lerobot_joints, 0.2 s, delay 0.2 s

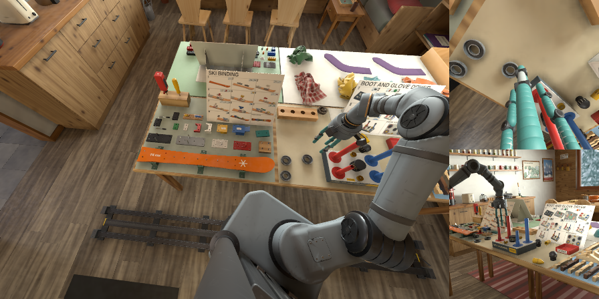R joints 43 -60 46 91 -13 49 -111, 575 17 127, 1 0 -100, 90 44 1, 54. Torso joints 814. Base. Camera -11 206 827, 35 25 -90, 58 -81 0
{"j1.pos": 42.6, "j2.pos": -59.8, "j3.pos": 45.6, "j4.pos": 91.2, "j5.pos": -13.4, "j6.pos": 49.4, "j7.pos": -111.5, "grip.pos": 42, "t1.pos": 814.4, "forward.pos": 0.0, "left.pos": 0.0, "turn_left.pos": 0.0}

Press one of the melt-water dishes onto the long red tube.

{"j1.pos": 42.5, "j2.pos": -59.5, "j3.pos": 45.8, "j4.pos": 91.0, "j5.pos": -13.4, "j6.pos": 49.6, "j7.pos": -111.8, "grip.pos": 42, "t1.pos": 814.4, "forward.pos": -15.8, "left.pos": 27.8, "turn_left.pos": -3.3}
